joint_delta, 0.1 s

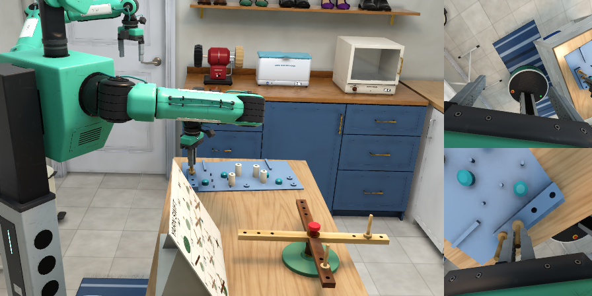R joints 82 44 -104 114 -103 74 -30, 486 -168 79, 0 0 -100, -98 -22 0, 9. L joints 121 43 -103 96 -67 97 -129, 569 251 431, 0 0 -100, 0 -100 0, 110. Torso joints 727. Base. Camera -814 -1265 818, 75 55 -37, 60 -80 4

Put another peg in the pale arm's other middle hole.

R544534503538536520493491 L502499501499502502501500 T498 B500500500
